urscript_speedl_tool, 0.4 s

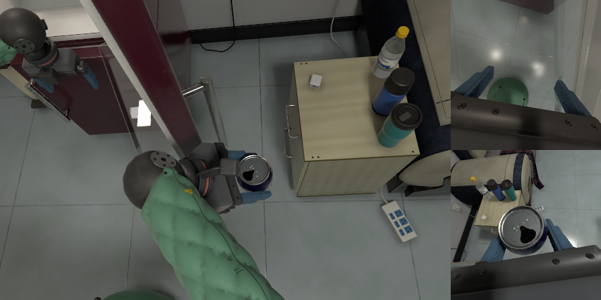R -5 632 192, 71 67 22, 29 0 -96, 65. L -466 755 485, 0 100 0, 100 0 3, 110. Camera 1624, -9 93 36, 100 10 0

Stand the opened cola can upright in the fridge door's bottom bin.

speedl(in_tool([-0.067, -0.014, -0.229, 0.08, 0.00, -0.07]), a=5) # right
rq_move(114) # right
speedl(in_tool([0.000, -0.002, -0.001, 0.00, 0.00, 0.00]), a=5) # left
rq_move(0) # left
